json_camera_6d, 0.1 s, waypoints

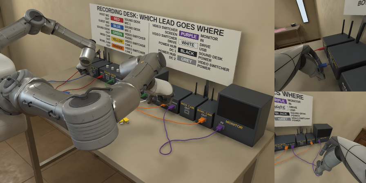R 84 40 1060, -6 62 79, 99 -5 11, 10, tips 17 32 122, 18 69 124, 7 47 80, -11 43 71. L -310 -107 1779, 26 66 71, 79 28 -54, 1, tips 18 -39 122, 19 -62 123, 7 -49 68, -11 -47 60. Base. Camera 1609, 0 -89 -45
{"right": {"position": [0.084, 0.040, 1.060], "rotation": [-0.108, -0.787, 0.608, 0.993, -0.051, 0.111], "gripper": 0.010, "thumb": [0.017, 0.032, 0.122], "index": [0.018, 0.069, 0.124], "middle": [0.007, 0.047, 0.080], "ring": [-0.011, 0.043, 0.071]}, "left": {"position": [-0.310, -0.107, 1.779], "rotation": [0.555, -0.699, 0.451, 0.792, 0.278, -0.544], "gripper": 0.001, "thumb": [0.018, -0.039, 0.122], "index": [0.019, -0.062, 0.123], "middle": [0.007, -0.049, 0.068], "ring": [-0.011, -0.047, 0.060]}, "base": [0.000, 0.000, 0.000]}

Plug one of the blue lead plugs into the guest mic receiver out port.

{"right": {"position": [0.084, 0.040, 1.060], "rotation": [-0.097, -0.785, 0.611, 0.994, -0.042, 0.103], "gripper": 0.011, "thumb": [0.017, 0.032, 0.122], "index": [0.018, 0.069, 0.124], "middle": [0.007, 0.047, 0.080], "ring": [-0.011, 0.043, 0.072]}, "left": {"position": [-0.298, -0.112, 1.790], "rotation": [0.555, -0.700, 0.450, 0.792, 0.278, -0.544], "gripper": 0.001, "thumb": [0.018, -0.053, 0.117], "index": [0.021, -0.049, 0.117], "middle": [0.007, -0.049, 0.067], "ring": [-0.011, -0.046, 0.060]}, "base": [0.000, 0.001, 0.000]}
